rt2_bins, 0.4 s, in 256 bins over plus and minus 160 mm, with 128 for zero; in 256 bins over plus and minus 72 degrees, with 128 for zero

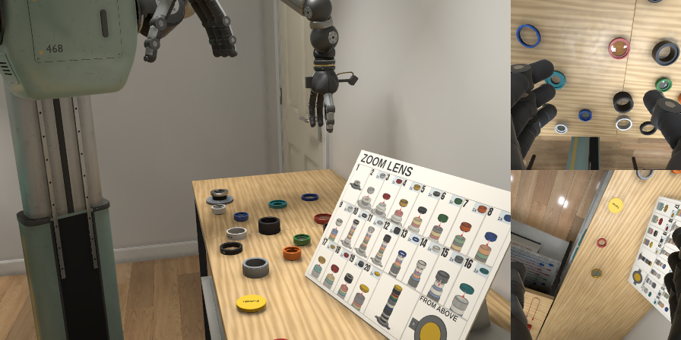R 515 44 1347, 0 0 -100, 0 100 0, 126, tips 0 -75 145, 23 74 147, 0 74 147, -23 74 147. L 279 622 1121, -1 -1 -100, 85 -53 0, 81, tips 0 54 146, 23 -45 147, 0 -45 147, -23 -45 147. Base. Camera 1305 -458 1363, -76 61 -24, 63 77 -5

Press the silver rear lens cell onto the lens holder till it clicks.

0 128 128 128 128 128 128 0 128 128 128 128 128 128 128 128 128 128 128 128 110 184 65 128 128 169 128 128 119 128 128 137 127 128 137 127 128 137 127 128 128 128
